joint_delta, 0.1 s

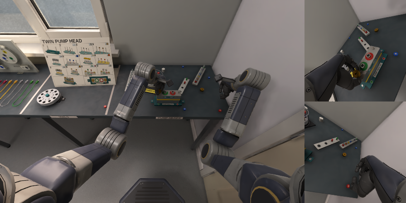R joints 12 35 13 92 -1 -91 -12, 549 -363 128, -1 1 -100, 97 -24 -1, 5, tips 17 32 107, 18 62 108, 6 43 74, -9 40 66, -21 39 59. L joints -18 45 -8 68 8 -77 -2, 602 -39 101, -2 0 -100, -87 48 2, 24, tips 16 -27 125, 24 -66 126, 6 -67 125, -10 -40 63, -21 -39 56. Torso joints 581. Base. Head 0 52. Camera 109 -1 636, 61 0 -79, 0 -100 0

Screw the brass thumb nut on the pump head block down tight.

R500500500499500501500499t500501499i500500500m500500500l500500500 L434506495490298458819501t500500500i500498500m500499500r500500500l500500501 B500500500
